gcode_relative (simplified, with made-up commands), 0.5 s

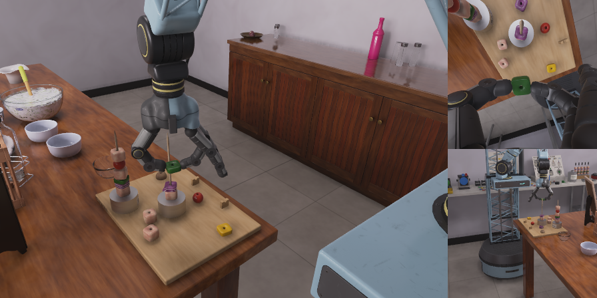R 572 215 198, 4 -3 -100, -41 -91 1, 28, tips 0 -28 158, 30 102 173, 0 23 160, -30 102 173. Camera 0 510 594, 70 -53 -48, -59 -81 2

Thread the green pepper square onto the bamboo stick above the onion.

G91 G1 X60.4 Y-21.1 Z66.8 A1.2 B2.0 C-8.7 S13.5
M100 (index) 0.0 -1.3 0.5
M100 (ring) 0.0 -1.0 0.3
